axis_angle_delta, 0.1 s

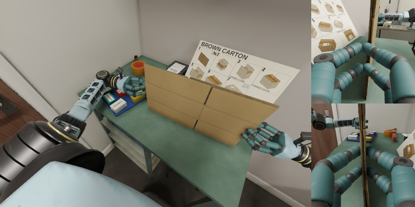R 486 -108 139, -4 100 0, 100 4 0, 4, tips 19 -9 131, 19 10 131, -19 11 131, -19 -8 131. L 464 342 135, 24 -97 0, -97 -24 0, 0, tips 19 5 130, 19 -8 130, -19 -7 130, -19 7 130. Base. Head 34 49. Camera 116 44 546, 55 37 -75, 55 -83 0

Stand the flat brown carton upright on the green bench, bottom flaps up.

right position: 0.1 0.0 -0.5; rotation: -0.88 0.40 -0.24 0.3; gripper: 1.0; thumb: 0.0 -0.4 0.0; index: 0.0 0.4 0.0; middle: 0.0 0.4 0.0; ring: 0.0 -0.4 0.0
left position: 0.2 -0.1 -0.1; rotation: -0.05 0.76 0.65 0.1; thumb: 0.0 -0.2 -0.1; index: 0.0 0.4 -0.1; middle: 0.0 0.3 -0.1; ring: 0.0 -0.3 -0.1
base: 0.0 0.0 0.0
